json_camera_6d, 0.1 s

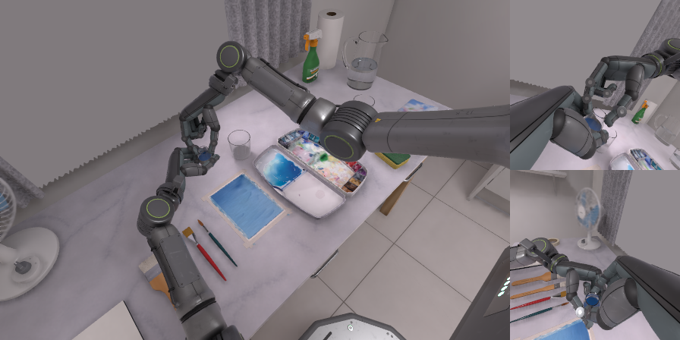R -143 -58 735, 9 91 40, -100 9 2, 12, tips 18 34 148, 19 77 149, 8 52 84, -12 48 75, -25 47 67. L -128 -41 777, 72 -24 65, 58 72 -37, 1, tips 28 -40 146, 21 -62 145, 7 -55 72, -12 -51 66, -26 -50 60. Camera 728, -6 -63 -78
{"right": {"position": [-0.143, -0.058, 0.735], "rotation": [0.015, 0.397, -0.918, -0.996, 0.085, 0.020], "gripper": 0.012, "thumb": [0.018, 0.034, 0.148], "index": [0.019, 0.077, 0.149], "middle": [0.008, 0.052, 0.084], "ring": [-0.012, 0.048, 0.075], "little": [-0.025, 0.047, 0.067]}, "left": {"position": [-0.128, -0.041, 0.777], "rotation": [0.378, -0.647, -0.662, 0.583, 0.722, -0.373], "gripper": 0.001, "thumb": [0.028, -0.040, 0.146], "index": [0.021, -0.062, 0.145], "middle": [0.007, -0.055, 0.072], "ring": [-0.012, -0.051, 0.066], "little": [-0.026, -0.050, 0.060]}}

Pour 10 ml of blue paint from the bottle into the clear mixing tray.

{"right": {"position": [-0.143, -0.058, 0.735], "rotation": [0.015, 0.397, -0.918, -0.996, 0.086, 0.020], "gripper": 0.000, "thumb": [0.019, 0.047, 0.145], "index": [0.020, 0.065, 0.146], "middle": [0.008, 0.052, 0.081], "ring": [-0.012, 0.048, 0.072], "little": [-0.025, 0.048, 0.064]}, "left": {"position": [-0.128, -0.041, 0.777], "rotation": [0.378, -0.648, -0.661, 0.583, 0.722, -0.373], "gripper": 0.000, "thumb": [0.024, -0.069, 0.134], "index": [0.025, -0.041, 0.135], "middle": [0.007, -0.054, 0.074], "ring": [-0.012, -0.052, 0.066], "little": [-0.026, -0.050, 0.060]}}
